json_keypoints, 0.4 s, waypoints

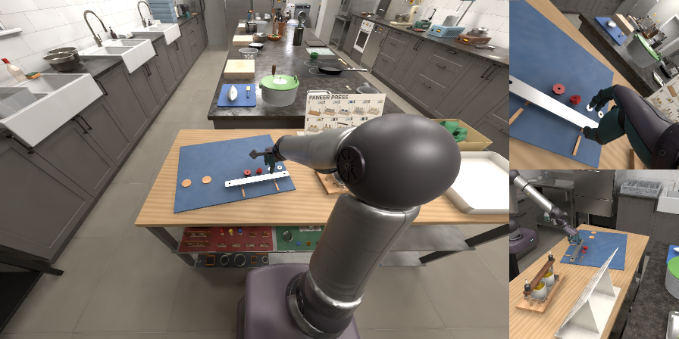R 532 85 959, 0 0 -100, 99 17 0, 39, tips 15 20 125, 24 74 126, 6 74 126, -10 41 66, -21 39 60. Base. Head 0 48. Camera 20 154 1511, 67 0 -74, 0 -100 0
{"arm": {"points": [532.2, 84.9, 1079.1, 503.2, 79.6, 959.0, 561.6, 89.8, 959.2], "thumb": [15.0, 19.8, 124.6], "index": [23.9, 74.2, 125.6], "middle": [6.3, 74.0, 125.7], "ring": [-9.8, 40.7, 65.5], "little": [-21.5, 39.4, 59.5]}, "base": [0.0, 0.0, 0.000], "head": [-0.002, 0.836]}

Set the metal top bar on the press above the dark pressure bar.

{"arm": {"points": [526.9, 143.1, 1032.8, 498.1, 137.2, 912.7, 555.8, 150.4, 912.9], "thumb": [14.9, 19.1, 124.5], "index": [23.9, 75.0, 125.6], "middle": [6.3, 74.7, 125.7], "little": [-20.9, 39.4, 58.9]}}
